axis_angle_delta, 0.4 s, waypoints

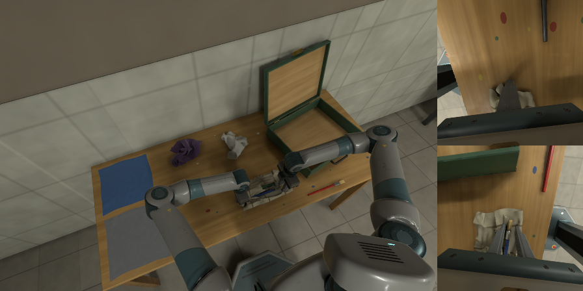R 472 -204 38, 0 0 -100, -100 7 0, 27. L 497 33 13, 0 0 -100, 100 0 0, 0. Base. Camera 139 231 1168, 52 -16 -84, -36 -93 -4

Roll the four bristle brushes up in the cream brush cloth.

right position: 0.0 0.0 -1.9; rotation: 0.41 -0.91 -0.04 0.2
left position: -0.1 0.0 0.0; rotation: 0.28 0.49 0.82 0.3
base: 0.0 0.0 0.0
